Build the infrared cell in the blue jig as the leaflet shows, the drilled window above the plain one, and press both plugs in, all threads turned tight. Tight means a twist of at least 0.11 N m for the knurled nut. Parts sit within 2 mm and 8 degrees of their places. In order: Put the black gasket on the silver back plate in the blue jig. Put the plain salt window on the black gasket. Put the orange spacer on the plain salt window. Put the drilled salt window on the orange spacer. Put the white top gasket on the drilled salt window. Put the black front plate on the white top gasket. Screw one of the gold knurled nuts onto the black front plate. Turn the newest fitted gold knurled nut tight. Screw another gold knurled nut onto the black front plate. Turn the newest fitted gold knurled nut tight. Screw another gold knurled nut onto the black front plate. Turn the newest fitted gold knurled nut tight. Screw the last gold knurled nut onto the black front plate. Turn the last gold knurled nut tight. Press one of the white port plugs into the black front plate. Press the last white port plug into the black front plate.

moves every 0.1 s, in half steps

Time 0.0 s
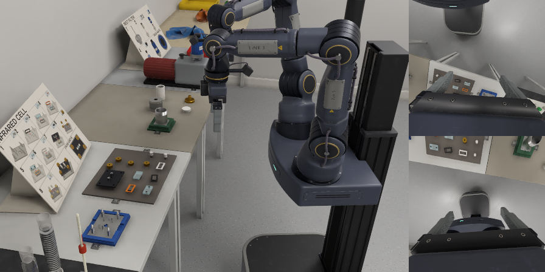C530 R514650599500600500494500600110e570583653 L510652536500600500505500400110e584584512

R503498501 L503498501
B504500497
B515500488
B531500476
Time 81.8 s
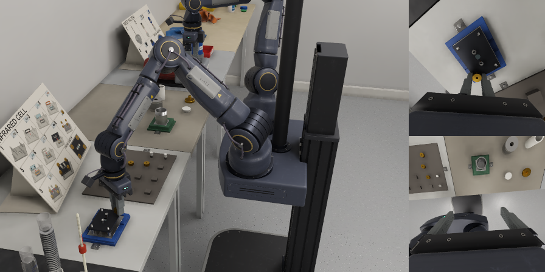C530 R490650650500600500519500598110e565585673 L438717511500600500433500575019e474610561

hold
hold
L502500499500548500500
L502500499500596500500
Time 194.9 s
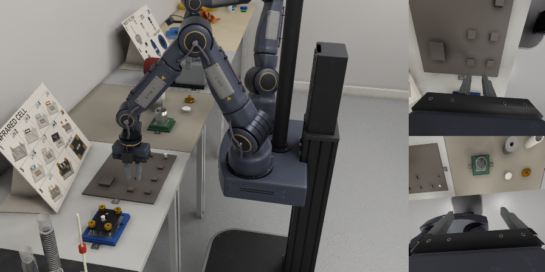C530 R490650650500600500519500598110e565585673 L446710546500600500598500479023e496591543

L540502602
L541502601
L542502603
L541504601
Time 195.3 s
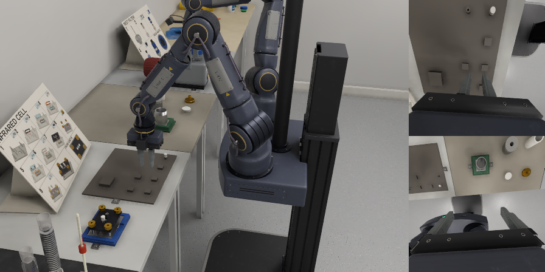C530 R490650650500600500519500598110e565585673 L454711567500600500598500479023e500589554

L540504602
L541504604500498500500
L539502598
L537504595
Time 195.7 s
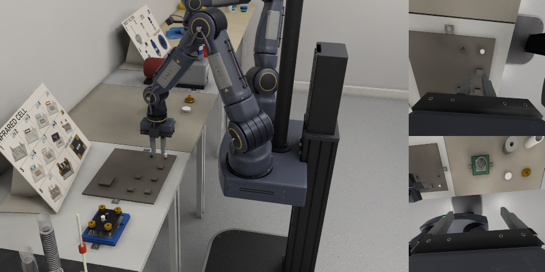C530 R490650650500600500519500598110e565585673 L462711587500600499598500480023e504590567

L531510577
L524516562
L514518534
L508518514
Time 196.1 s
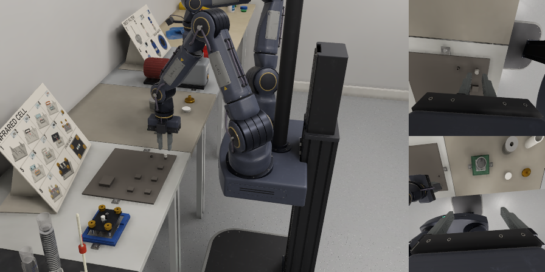C530 R490650650500600500519500598110e565585673 L466715598500600499598500480023e506592576

hold
L502504499
hold
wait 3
L500498496
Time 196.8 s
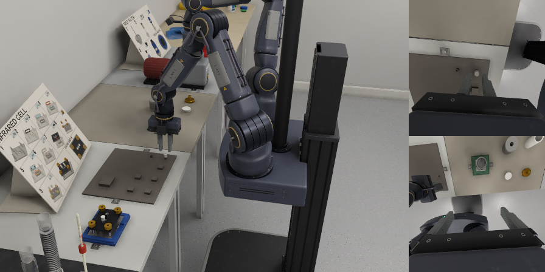C530 R490650650500600500519500598110e565585673 L466716599500600500598500480023e505593577

hold
hold
hold
L502508499
L502516499
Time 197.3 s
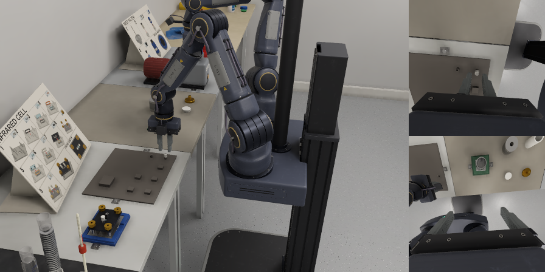C530 R490650650500600500519500598110e565585673 L466716598500600500598500480023e505593577

L502524499
L501526497
L501520497
L502512499
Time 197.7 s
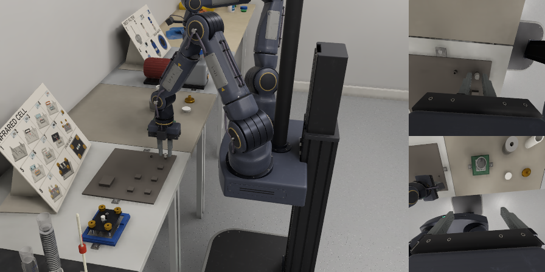C530 R490650650500600500519500598110e565585673 L466721598500600499598500480023e502595579

L502506499
hold
hold
L502498499502500499476
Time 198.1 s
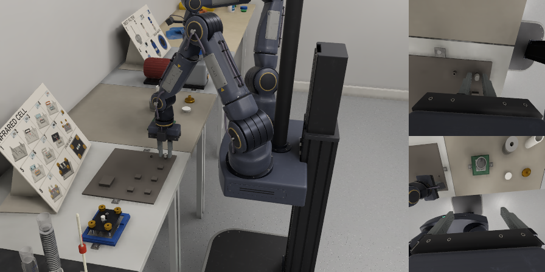C530 R490650650500600500519500598110e565585673 L466722598500600500598500480023e501596579

hold
hold
hold
hold
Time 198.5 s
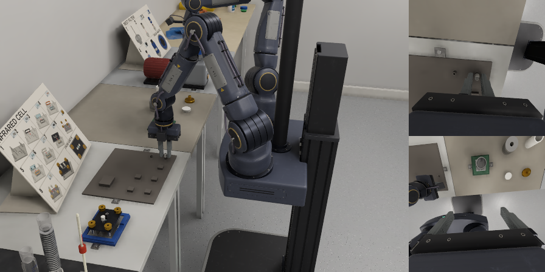C530 R490650650500600500519500598110e565585673 L466722598500600500598500480011e501596579

hold
hold
hold
L502484499
L500466496
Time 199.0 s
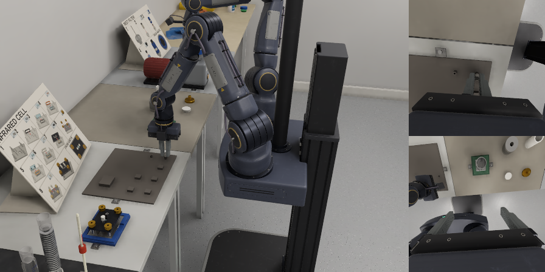C530 R490650650500600500519500598110e565585673 L466720598500600500598500480010e501595579

L491448475
L482442448
L470454417
L463474398
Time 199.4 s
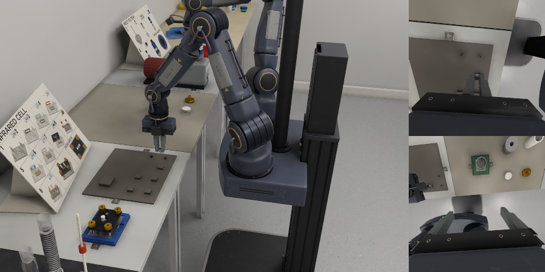C530 R490650650500600500519500598110e565585673 L462711586500600501598500480010e505590568

L458488390498500501500
L458490390
L461490390
L459490389
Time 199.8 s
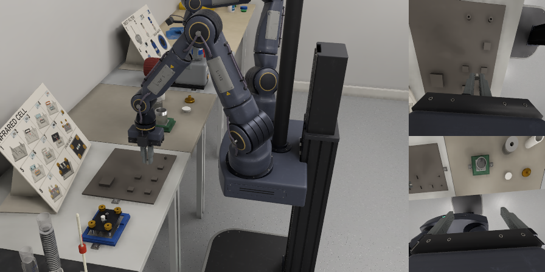C530 R490650650500600500519500598110e565585673 L453709564500600500598500480010e501588555

L457490388
L459492391
L460490393
L459490391
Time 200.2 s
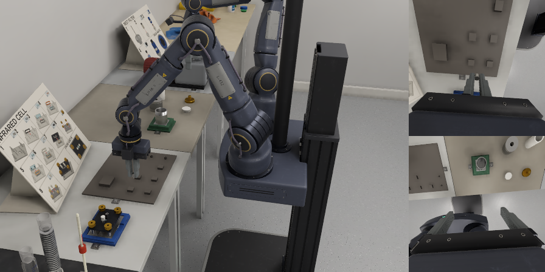C530 R490650650500600500519500598110e565585673 L444707541500600500598500480010e497590544

L459490391
L459490391500502500500
L461490395
L462492401
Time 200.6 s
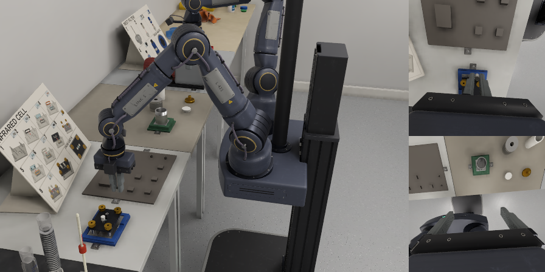C530 R490650650500600500519500598110e565585673 L436705519500600501598500479010e492593535

L470494417
L476498435
L484506456
L489514471
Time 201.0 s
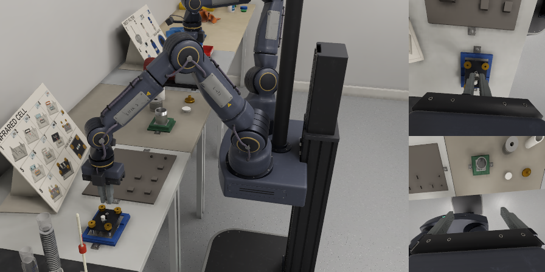C530 R490650650500600500519500598110e565585673 L431706507500600500598500479010e488597530

L495518484
L500518496
L503512501
hold
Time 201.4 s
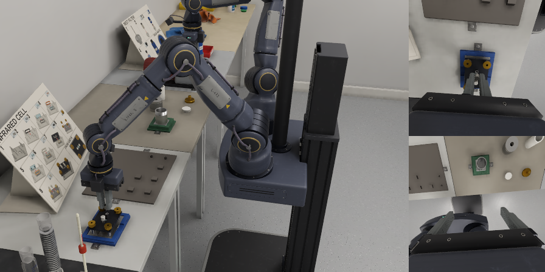C530 R490650650500600500519500598110e565585673 L430709506500600500598500479010e485599529

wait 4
L501498502
hold
hold
hold
L503504501
L501510502
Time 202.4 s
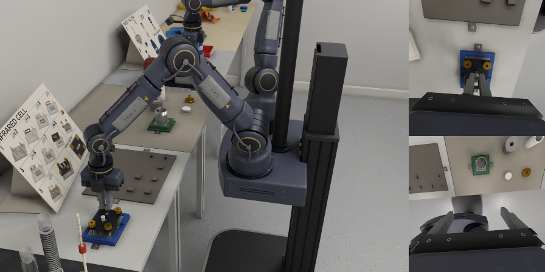C530 R490650650500600500519500598110e565585673 L430710506500600500598500479010e485600529

L500516500
L502516499
L502514499
L503510501
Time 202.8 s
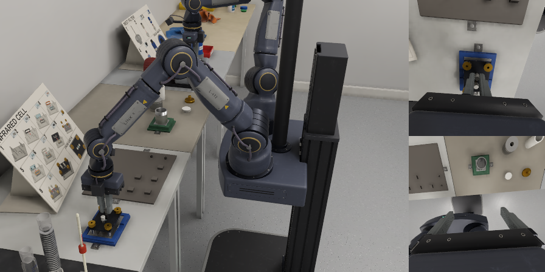C530 R490650650500600500519500598110e565585673 L430713506500600500598500479010e483601529

L503506501
L503502501
hold
hold
L501502502
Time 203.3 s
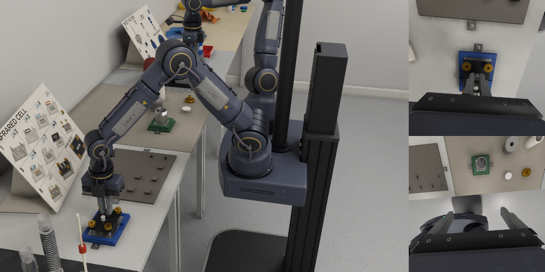C530 R490650650500600500519500598110e565585673 L430714506500600500598500479010e483602529

L501506502
L503510501
L503516501
L503520501
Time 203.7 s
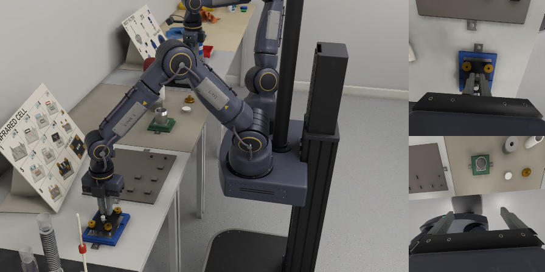C530 R490650650500600500519500598110e565585673 L430714506500600500598500479010e482602529

L503524501
hold
hold
hold
L503506501
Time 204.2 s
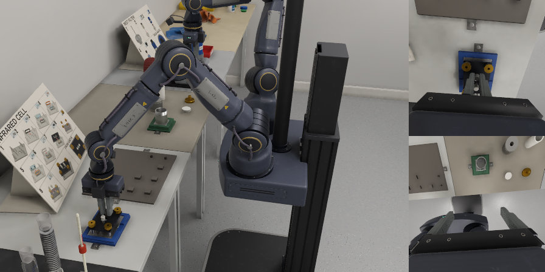C530 R490650650500600500519500598110e564585672 L430715506500600500598500479010e482602529

L503496501
L503494501
hold
hold
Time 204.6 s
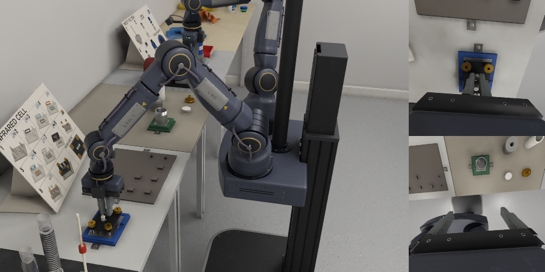C530 R490650650500600500519500598110e565585673 L430715506500600500598500479010e482602529

hold
hold
L503498501
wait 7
L503498501500500500510
L503498501500500500508
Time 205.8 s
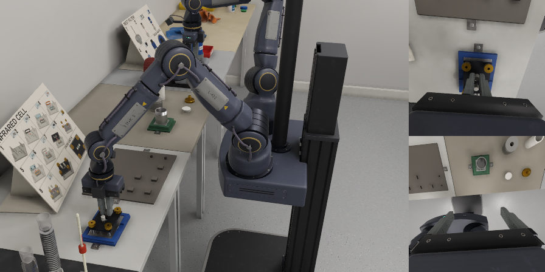C530 R490650650500600500519500598110e565585673 L430715506500600500598500479010e482602529

hold
hold
hold
hold
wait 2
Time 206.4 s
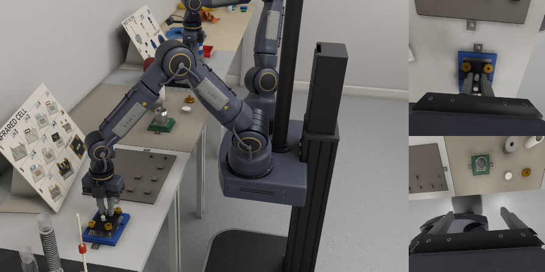C530 R490650650500600500519500598110e565585673 L430715506500600500598500479018e482602529

L500484500
L500466500500500500540
L504440502500500500540
L511422503500500500540
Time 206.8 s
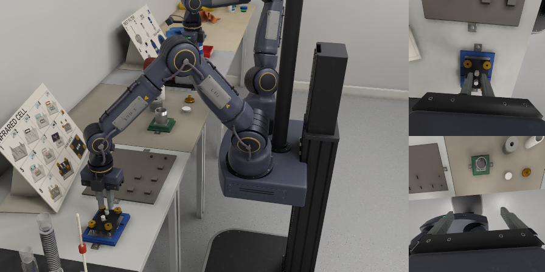C530 R490650650500600500519500598110e565585673 L431707506500600500598500479018e486599529

L523412507500500500540
L538418512500500500540
L542430514500500500536
L536444513
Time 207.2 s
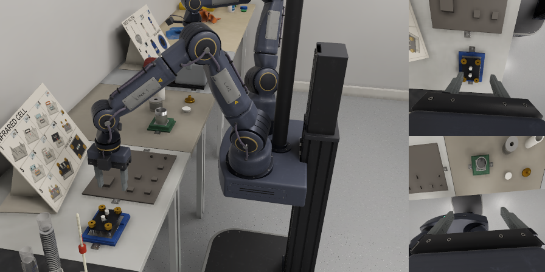C530 R490650650500600500519500598110e565585673 L437691508500600500598500479068e499591529

L524462509
L515476505
L508488502
hold
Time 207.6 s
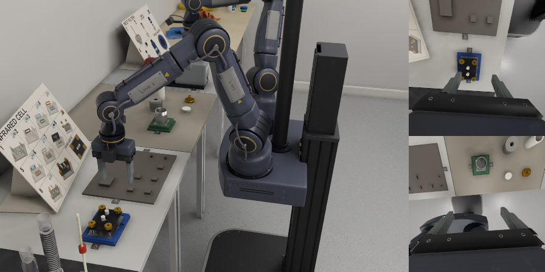C530 R490650650500600500519500598110e565585672 L440687509500600500598500479070e504588528

hold
hold
hold
hold
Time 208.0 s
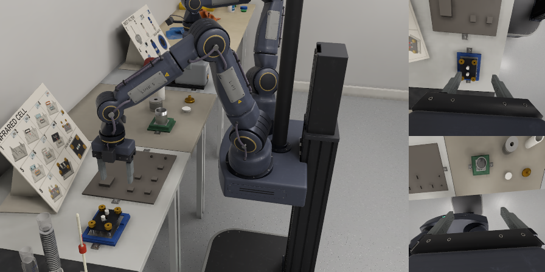C530 R490650650500600500519500598110e565585673 L440687509500600500598500479070e504588528

hold
hold
hold
hold
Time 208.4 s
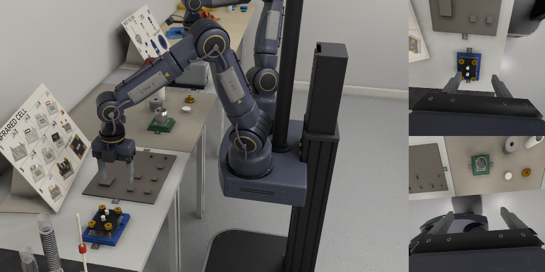C530 R490650650500600500519500598110e565585673 L440687509500600500598500479070e504588528

done
